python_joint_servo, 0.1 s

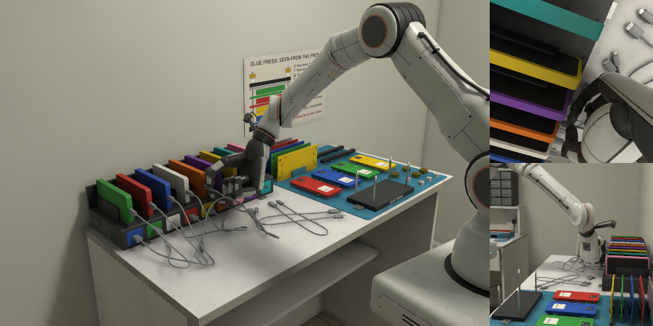R joints -1 44 84 29 69 53, 721 220 91, 13 96 -24, -11 -22 -97, 0, tips 22 53 154, 28 79 157, 9 64 89, -14 61 80, -32 59 73. Torso joints 518. Base. Camera -287 748 572, 79 -51 -34, -55 -84 -2
arm.servo_j([-0.009, 0.776, 1.472, 0.507, 1.203, 0.926])
arm.gripper.move(0.000)
arm.move_thumb(0.022, 0.053, 0.154)
arm.move_index(0.028, 0.079, 0.157)
arm.move_middle(0.009, 0.064, 0.089)
arm.move_ring(-0.014, 0.061, 0.080)
arm.move_little(-0.032, 0.059, 0.073)
torso.move(0.518)
base.move(0.000, 0.000, 0.000)

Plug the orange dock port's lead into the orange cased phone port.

arm.servo_j([-0.011, 0.787, 1.449, 0.502, 1.209, 0.933])
arm.move_thumb(0.028, 0.073, 0.144)
arm.move_index(0.029, 0.060, 0.146)
arm.move_little(-0.030, 0.059, 0.073)
